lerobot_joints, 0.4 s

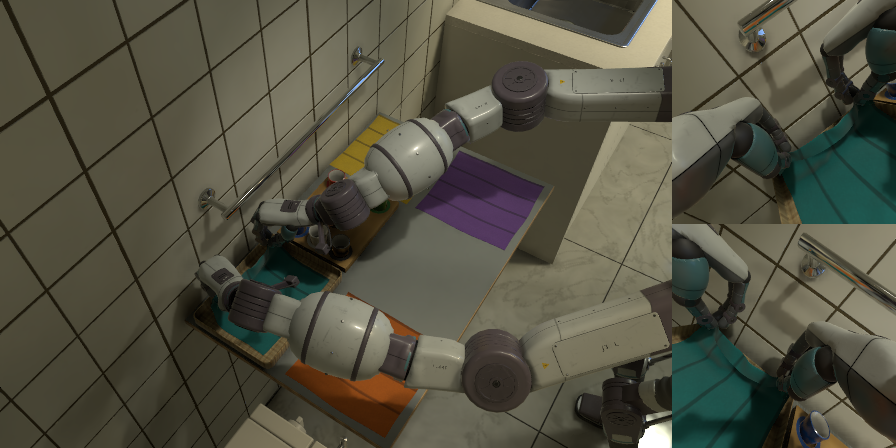R joints 108 -3 -101 51 -148 53 -99, 1001 199 92, 33 0 -95, 95 0 33, 0, tips 21 51 152, 30 69 154, 6 68 153. L joints 85 28 -28 46 70 -49 -38, 1043 365 91, 28 -14 -95, -85 42 -31, 0, tips 22 -51 151, 29 -70 153, 6 -70 153. Torso joints 442. Base. Camera 507 987 1278, 24 -58 -78, -94 -35 -2
{"right_j1.pos": 108.2, "right_j2.pos": -2.8, "right_j3.pos": -100.6, "right_j4.pos": 50.9, "right_j5.pos": -147.6, "right_j6.pos": 53.1, "right_j7.pos": -99.0, "right_grip.pos": 0, "right_thumb_x.pos": 21.4, "right_thumb_y.pos": 51.2, "right_thumb_z.pos": 151.7, "right_index_x.pos": 29.5, "right_index_y.pos": 68.6, "right_index_z.pos": 154.0, "right_middle_x.pos": 5.8, "right_middle_y.pos": 68.1, "right_middle_z.pos": 152.9, "left_j1.pos": 84.5, "left_j2.pos": 28.5, "left_j3.pos": -28.3, "left_j4.pos": 45.7, "left_j5.pos": 69.7, "left_j6.pos": -49.1, "left_j7.pos": -38.1, "left_grip.pos": 0, "left_thumb_x.pos": 21.6, "left_thumb_y.pos": -50.8, "left_thumb_z.pos": 150.9, "left_index_x.pos": 29.5, "left_index_y.pos": -70.1, "left_index_z.pos": 153.5, "left_middle_x.pos": 6.0, "left_middle_y.pos": -69.6, "left_middle_z.pos": 153.2, "t1.pos": 442.4, "forward.pos": 0.0, "left.pos": 0.0, "turn_left.pos": 0.0}

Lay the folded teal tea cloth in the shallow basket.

{"right_j1.pos": 107.2, "right_j2.pos": -3.3, "right_j3.pos": -101.2, "right_j4.pos": 49.7, "right_j5.pos": -148.6, "right_j6.pos": 52.1, "right_j7.pos": -98.3, "right_grip.pos": 0, "right_thumb_x.pos": 22.7, "right_thumb_y.pos": 58.8, "right_thumb_z.pos": 149.4, "right_index_x.pos": 29.2, "right_index_y.pos": 61.0, "right_index_z.pos": 151.2, "right_middle_x.pos": 5.9, "right_middle_y.pos": 67.4, "right_middle_z.pos": 152.7, "left_j1.pos": 83.9, "left_j2.pos": 27.9, "left_j3.pos": -28.0, "left_j4.pos": 44.6, "left_j5.pos": 70.0, "left_j6.pos": -48.2, "left_j7.pos": -39.6, "left_grip.pos": 0, "left_thumb_x.pos": 22.9, "left_thumb_y.pos": -56.5, "left_thumb_z.pos": 149.0, "left_index_x.pos": 29.3, "left_index_y.pos": -64.3, "left_index_z.pos": 151.5, "left_middle_x.pos": 6.1, "left_middle_y.pos": -68.1, "left_middle_z.pos": 152.1, "t1.pos": 442.4, "forward.pos": 0.0, "left.pos": -0.1, "turn_left.pos": 0.0}
